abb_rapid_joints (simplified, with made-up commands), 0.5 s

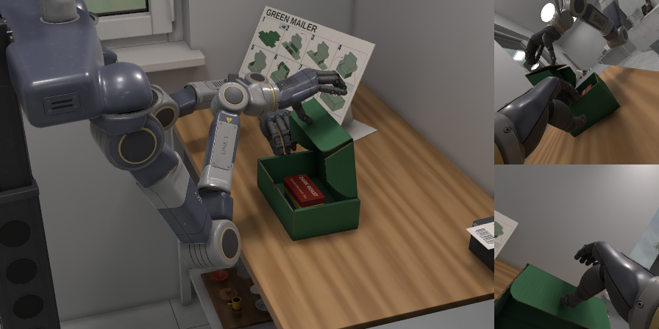R joints -3 30 -42 104 -42 -66 53, 575 -5 1061, 77 3 -64, 64 -8 76, 82, tips 16 -10 122, 21 87 126, 3 87 126, -12 88 121, -28 89 109. L joints 21 49 -14 33 88 -106 -109, 539 133 871, 1 -69 -72, 15 71 -68, 36, tips 15 -22 124, 21 -73 126, 4 -74 126, -13 -72 122, -27 -74 109. Torso joints 565. Base. Camera -191 -1319 1769, 35 79 -50, 91 -41 0
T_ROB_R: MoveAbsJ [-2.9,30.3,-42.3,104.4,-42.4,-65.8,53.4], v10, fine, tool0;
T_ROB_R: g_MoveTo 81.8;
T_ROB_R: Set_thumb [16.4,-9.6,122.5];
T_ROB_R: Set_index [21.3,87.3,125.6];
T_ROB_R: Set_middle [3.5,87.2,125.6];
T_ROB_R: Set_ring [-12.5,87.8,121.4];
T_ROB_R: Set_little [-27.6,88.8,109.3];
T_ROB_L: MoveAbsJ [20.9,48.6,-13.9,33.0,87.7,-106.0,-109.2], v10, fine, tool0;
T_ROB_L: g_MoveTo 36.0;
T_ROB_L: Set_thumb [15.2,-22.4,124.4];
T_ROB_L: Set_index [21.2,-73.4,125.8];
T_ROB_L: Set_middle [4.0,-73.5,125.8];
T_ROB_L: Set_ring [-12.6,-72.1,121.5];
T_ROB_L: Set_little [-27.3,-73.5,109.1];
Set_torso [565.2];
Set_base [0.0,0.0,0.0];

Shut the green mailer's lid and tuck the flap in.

T_ROB_R: MoveAbsJ [-10.8,49.8,-27.1,91.6,-10.9,-94.2,40.3], v200, fine, tool0;
T_ROB_R: g_MoveTo 54.0;
T_ROB_R: Set_thumb [15.6,17.9,125.5];
T_ROB_R: Set_index [20.3,77.3,125.6];
T_ROB_R: Set_middle [4.2,81.1,124.6];
T_ROB_R: Set_ring [-12.5,86.9,121.4];
T_ROB_R: Set_little [-27.6,88.8,108.3];
T_ROB_L: MoveAbsJ [20.7,48.4,-14.4,32.7,86.6,-105.2,-109.5], v20, fine, tool0;
T_ROB_L: g_MoveTo 20.3;
T_ROB_L: Set_thumb [15.4,-22.8,124.4];
T_ROB_L: Set_index [21.4,-61.2,122.8];
T_ROB_L: Set_middle [4.2,-61.4,122.7];
T_ROB_L: Set_ring [-12.5,-71.4,121.5];
T_ROB_L: Set_little [-27.2,-73.6,109.1];
Set_base [0.0,-0.1,0.0];
